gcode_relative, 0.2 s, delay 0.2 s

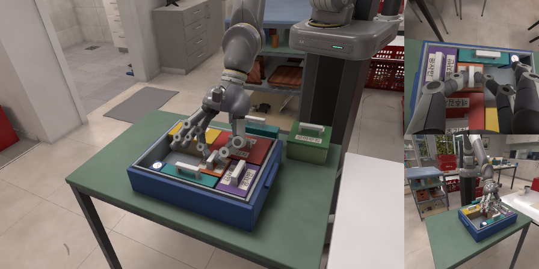R 716 50 860, 55 9 -83, 30 -95 10, 8, tips 0 -17 175, 30 95 176, 0 14 177, -30 94 177. Camera 1091 445 1287, -55 -62 -56, -71 70 -9

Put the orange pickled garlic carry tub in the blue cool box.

G91 G1 X-3.9 Y-0.2 Z13.3 A0.0 B0.0 C-1.5 S13.0
M100 (thumb) 0.0 -4.2 0.7
M100 (middle) 0.0 5.1 1.0
